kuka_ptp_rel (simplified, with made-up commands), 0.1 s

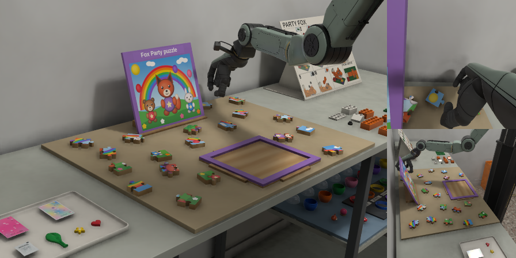R joints 39 26 63 4 -51 14, 639 -405 56, 16 14 -98, 63 -77 0, 30, tips 22 22 129, 22 90 130, 8 53 90, -13 49 80. Torso joints 771. Base. Camera 6 1260 585, 36 -87 -35, -91 -41 6

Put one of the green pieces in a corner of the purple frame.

PTP_REL {A1 -0.64, A2 -0.02, A3 -1.14, A4 -0.75, A5 1.16, A6 1.30}
GRIP(30.0)
